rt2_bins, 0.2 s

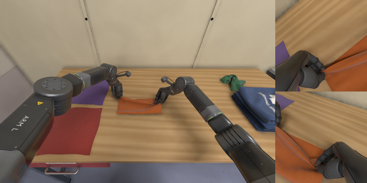R 591 -125 835, -31 42 -85, 95 14 -27, 0, tips 15 44 123, 22 55 126, 4 53 125, -13 48 122, -28 50 109. L 633 120 834, -42 -6 -91, -91 8 41, 0, tips 15 -45 122, 22 -56 125, 4 -53 123, -13 -52 122, -28 -53 109. Base. Head 0 41. Camera 95 0 1397, 73 0 -69, 0 -100 0

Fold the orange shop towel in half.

0 129 128 126 127 129 128 255 128 128 128 128 128 128 128 128 128 128 128 128 128 128 128 129 128 125 128 129 127 255 128 128 128 128 128 128 128 128 128 128 128 128 128 128 128 128 128 128 128 128
